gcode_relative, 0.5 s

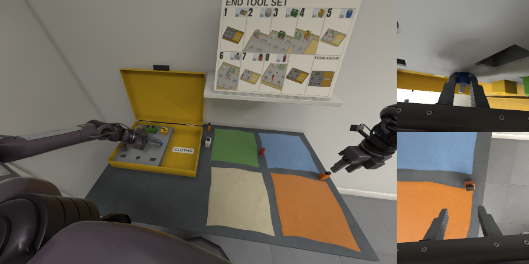R 589 -398 133, 0 0 -100, 38 -92 0, 50. L 483 413 53, 49 -62 -61, 78 62 0, 23. Base. Head 22 45. Camera 131 31 609, 65 26 -71, 37 -93 0

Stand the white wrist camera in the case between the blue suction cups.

T2 G91 G1 X0.0 Y0.0 Z0.0 A0.0 B0.0 C0.0 S45.8
